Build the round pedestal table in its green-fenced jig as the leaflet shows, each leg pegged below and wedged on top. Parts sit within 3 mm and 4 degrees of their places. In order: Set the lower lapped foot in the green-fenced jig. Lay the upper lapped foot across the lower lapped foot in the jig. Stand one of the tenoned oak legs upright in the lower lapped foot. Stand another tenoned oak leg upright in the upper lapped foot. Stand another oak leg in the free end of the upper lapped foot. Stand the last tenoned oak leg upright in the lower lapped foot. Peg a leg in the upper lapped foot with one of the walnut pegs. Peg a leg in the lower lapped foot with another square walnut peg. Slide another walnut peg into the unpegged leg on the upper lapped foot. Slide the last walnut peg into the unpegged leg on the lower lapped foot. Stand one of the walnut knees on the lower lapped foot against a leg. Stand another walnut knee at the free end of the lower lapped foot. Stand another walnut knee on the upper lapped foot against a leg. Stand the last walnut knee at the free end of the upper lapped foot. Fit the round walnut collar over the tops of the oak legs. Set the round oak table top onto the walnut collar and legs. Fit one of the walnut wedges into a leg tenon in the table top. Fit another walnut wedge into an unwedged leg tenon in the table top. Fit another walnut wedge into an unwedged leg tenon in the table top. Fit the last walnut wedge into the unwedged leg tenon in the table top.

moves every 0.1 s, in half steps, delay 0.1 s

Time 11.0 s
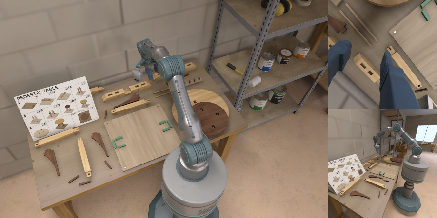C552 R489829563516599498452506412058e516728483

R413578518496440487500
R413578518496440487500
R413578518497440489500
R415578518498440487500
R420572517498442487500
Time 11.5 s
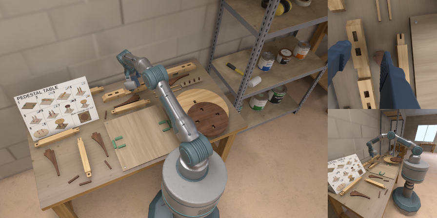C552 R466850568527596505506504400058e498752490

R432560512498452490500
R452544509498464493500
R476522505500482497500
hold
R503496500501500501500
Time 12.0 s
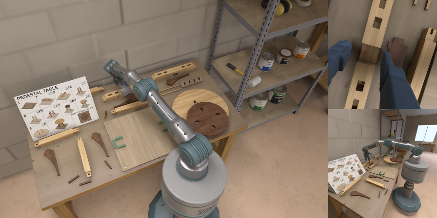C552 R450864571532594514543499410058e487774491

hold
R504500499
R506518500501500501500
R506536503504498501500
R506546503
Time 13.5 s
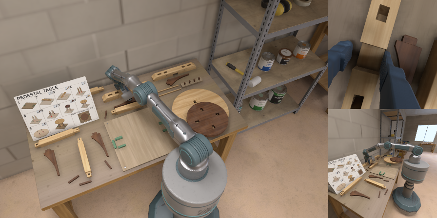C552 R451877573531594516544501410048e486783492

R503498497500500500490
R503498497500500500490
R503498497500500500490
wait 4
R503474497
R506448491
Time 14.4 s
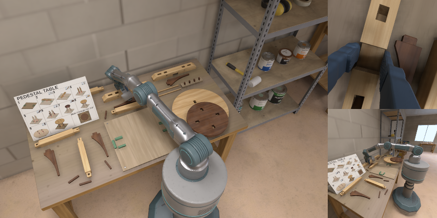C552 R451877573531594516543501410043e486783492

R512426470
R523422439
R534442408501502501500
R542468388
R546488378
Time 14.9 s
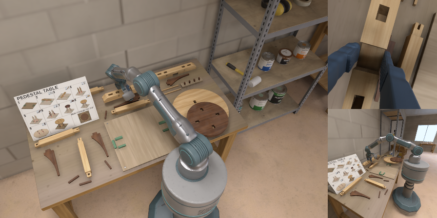C552 R456862559530594517543502410043e488757486

R545492376
R546496378
R546500378
R546504378
R546506378
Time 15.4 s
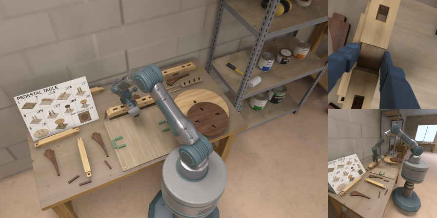C552 R467862527530594517543502410043e493733471

R546508378
R547510381
R547512381
R545514388
R538512406
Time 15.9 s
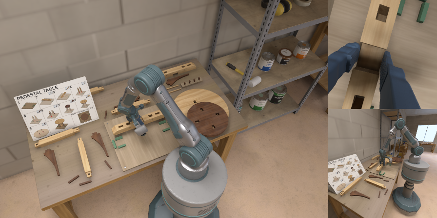C552 R478865496530594517543502410043e494722458

R530510432
R516504463
R507500487
R501498499
hold
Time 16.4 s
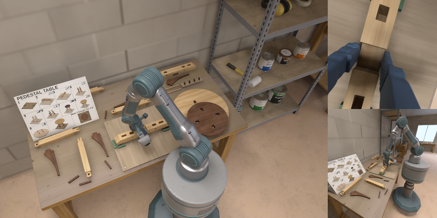C552 R483868484531594516543501410043e493719452

hold
hold
R503494500
hold
R504494499
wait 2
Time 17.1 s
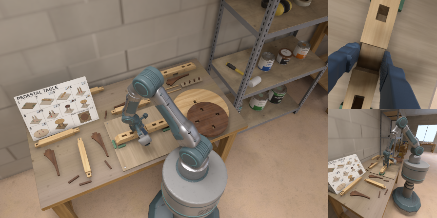C552 R484868484531594516543501410043e493719452

hold
R497504497
R494512497499500501500
R496516499
R500514500
R503514497
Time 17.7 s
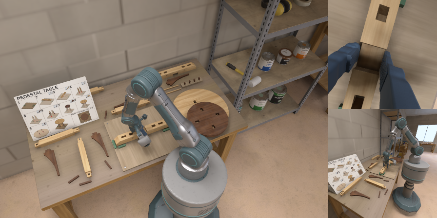C552 R482871484530594515543500410043e491721453

R503514497
R501508499500500500500
hold
hold
R501490499
R501476499
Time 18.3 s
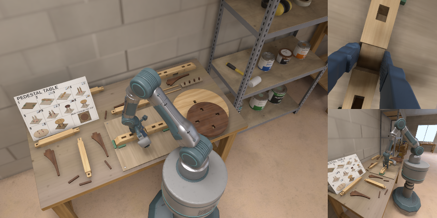C552 R483873483531594515542501409043e490723454

R503464500
R504462499
R504474499
hold
hold
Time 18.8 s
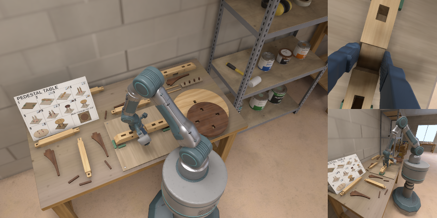C552 R483867483530594515542500409043e494718452

hold
R500508500501500499500
R501520501503500497500
R501524501
R500516500
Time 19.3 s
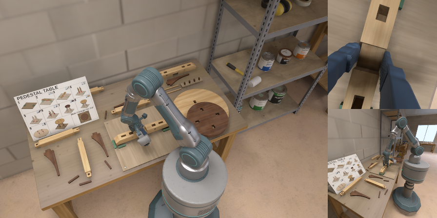C552 R483869483532594515542500409043e492721453

R501514499
R501514499
R503508500500500500500
hold
hold
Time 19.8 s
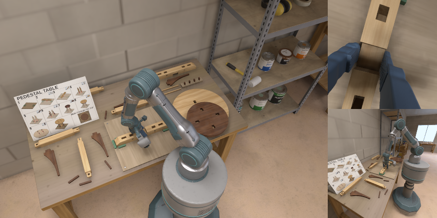C552 R483874484532593515542500409043e489724454

R503502500500500500514
hold
hold
hold
R503492497
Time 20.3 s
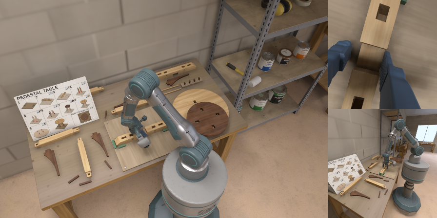C552 R483874484532593515542500409058e488724455

R504470496
R506446497
R510430513499500499500
R517432537496500499500
R528454575494500497500
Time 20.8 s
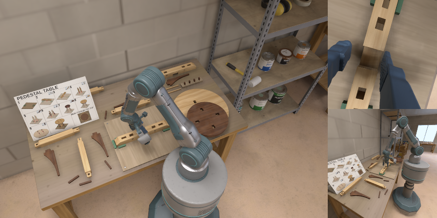C552 R484863485533593515542499409058e494718452

R538480604493498496500
R543502617491498494500
R543510614491498494500
R537512594494498494500
R529510570497498497500
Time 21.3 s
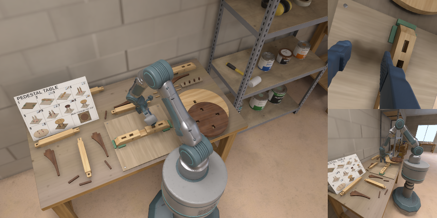C552 R493861512536593508543491410058e503720465

R516504538
R507500513501498499500
hold
hold
hold
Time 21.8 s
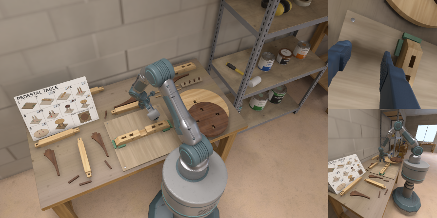C552 R496862519537593507544489411058e505723471

R501492499e497496503
R501480499e500484503
R501466499e500472503
R501456499e501462501
R501444499e501454499
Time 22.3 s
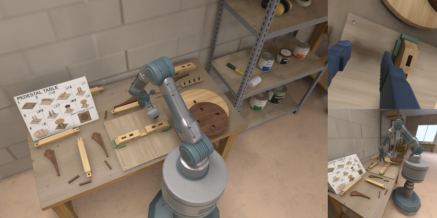C552 R496857519537593507544489411058e505720471

R501444499e503454500
R501450499e500458503
R501456499e499462504
R500456500e499462504
R501456499e500460503
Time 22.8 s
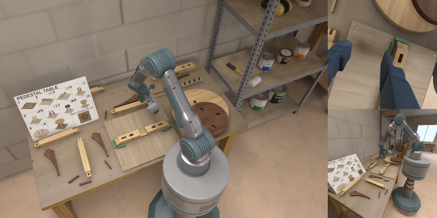C552 R496845519537593507544489411058e505708470

R501458499e499462504
R501458499e499462504
R501456499e499462504
R501454499e500460503
R501454499e500460503
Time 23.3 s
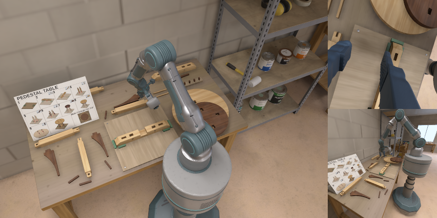C552 R496834519537593507544489411058e505697470

R501458499e499462504
R503456500e499462504
R503460500e497464506
R501468499e494468509
R501484499e494482509
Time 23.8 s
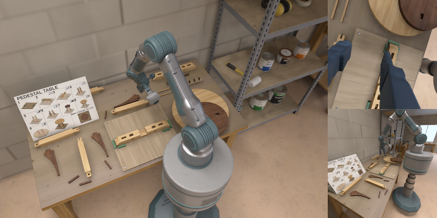C552 R496823519537593507544490411058e505686470

R501494499
hold
hold
hold
hold
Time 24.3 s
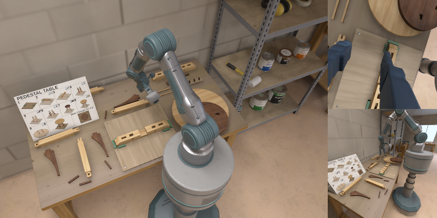C552 R496822519537593507544489411058e505683471

B504497500
B514488500
B526477500
B535469500
B538467500
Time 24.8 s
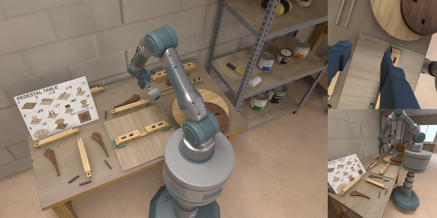C552 R498822528537593508544490411058e506684478

B534471499
B523480499
B510491500
hold
hold
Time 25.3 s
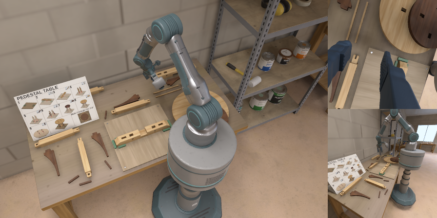C552 R503822544537593507544489411058e512683495

R500498500
hold
hold
hold
R503500503
R507510521
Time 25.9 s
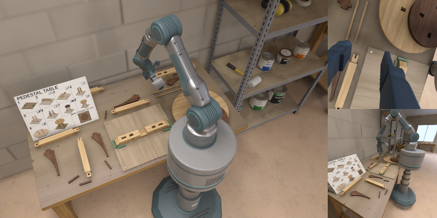C552 R502822543537593507544489411058e511683495

R516524546
R524538573500502503500
R528548592501502504500
R532552601
R532554604506500503500
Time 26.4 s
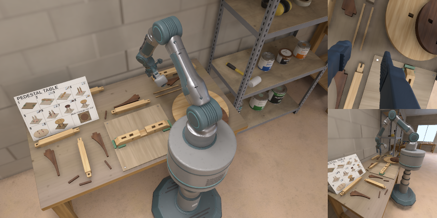C552 R506830557536593507543490411058e513692506

R532554604
R532554604506500503500
R532554604506500503500
R532554604506500503500
R532554604506500503500
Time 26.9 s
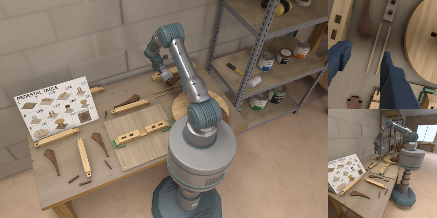C552 R515845585534594509543493410058e518711522

R532554604507500504500
R531554603509500503500
R531550597509500503500
R525542580507500501500
R518530559507500501500
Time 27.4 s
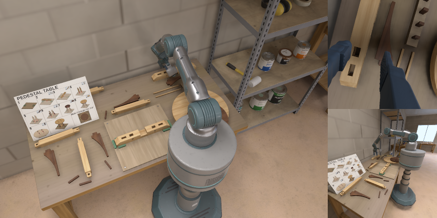C552 R523859611532594512542497409058e525737533

R507514530
hold
R499494499
hold
hold
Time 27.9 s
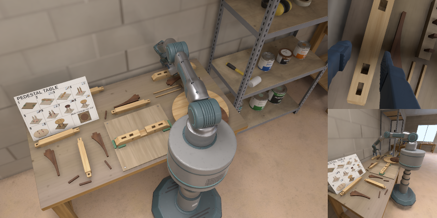C552 R526864619532594514542499409058e527748535

hold
hold
R496496496
hold
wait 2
R501518499
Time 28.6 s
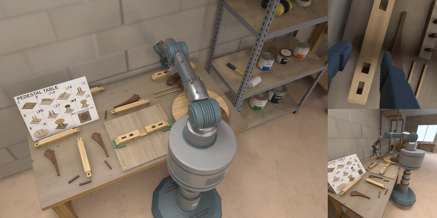C552 R526864619532594514542500409058e527748535

R501540499501500501500
R501552499
R500546500
R499536499
R499524499
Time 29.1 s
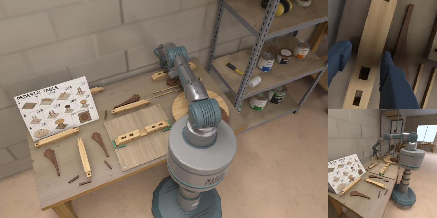C552 R526873620531594515542500409058e527757535

R499510499
hold
hold
R500496497501500499460
R500496497500500500460
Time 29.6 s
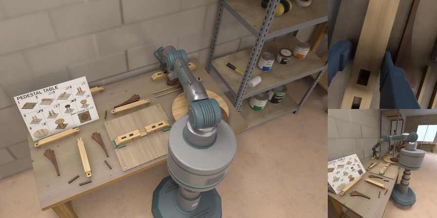C552 R526877620531594515542500409058e527761535

R499496496500500500460
hold
R501496496501500501460
R500496497501500501490
R500496497500500500490
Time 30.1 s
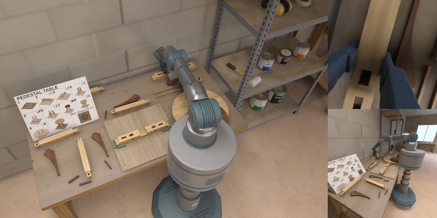C552 R525877620531594515542501409044e527761535

R500496497501500499490
hold
hold
hold
hold
R500474497
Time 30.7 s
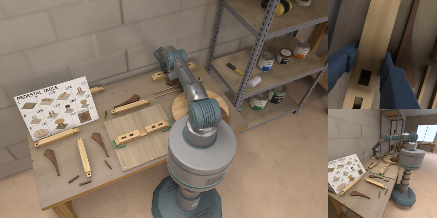C552 R525877620531594515542501409044e527761535

R498450493500500500500
R491426480500506500500
R481424456499516499500
R468442433500524497500
R461466414497530497500
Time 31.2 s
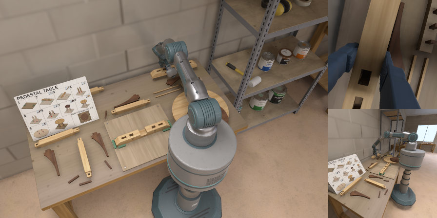C552 R523864615532594512536500407044e526747534

R459482407497534497500
R459486407497534497500
R458488406497532500500
R459490404497532500500
R459490404497534500500
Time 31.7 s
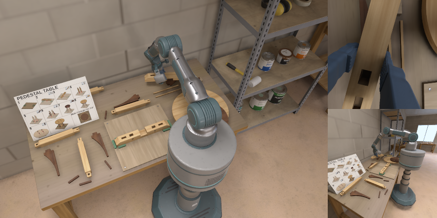C552 R512861592534594501507498400044e517733529

R459494404499534499500
R458494406499534499500
R456492404499532499500
R458490406499532499500
R459490404499532499500
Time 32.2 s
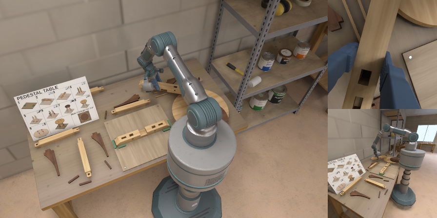C552 R501860568533594489477497403044e509725523

R459492404499534499500
R461490406499534499500
R459490407499534499500
R459490407499532499500
R459492404497532497500
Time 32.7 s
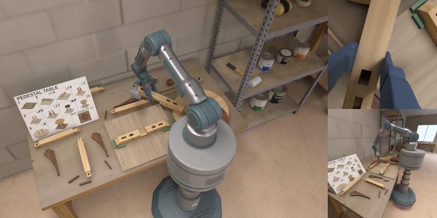C552 R490858544529594480449497414044e502717516

R459490404497532497500
R461492406500532497500
R461492406500532497500
R461496406500532497500
R463498406499532499500
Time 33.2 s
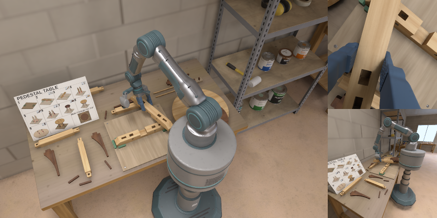C552 R480857520523593472426498433044e494712506

R466504406500532500500
R469508408501530499500
R473512418501526499500
R481512434501520499500
R491506461500512500500
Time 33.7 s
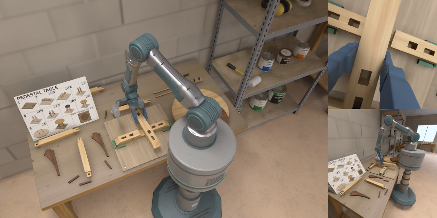C552 R471860497516594469411500454044e487709497

hold
hold
hold
hold
hold
R504496499
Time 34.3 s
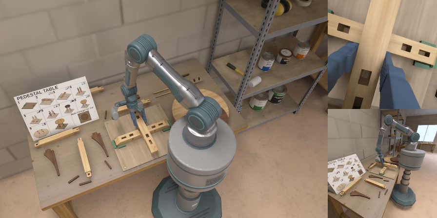C552 R470860494515594469410500457044e485709495

R504498499
hold
R503496500
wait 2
R500504500499502499500
R499512501
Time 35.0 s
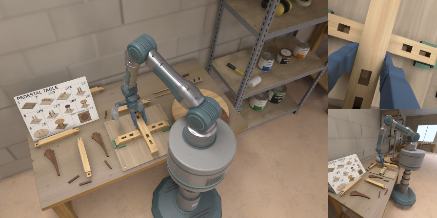C552 R471861494515594469410500457044e485710495

R500516503
R501514501
R503518500
R501522499
R501520499
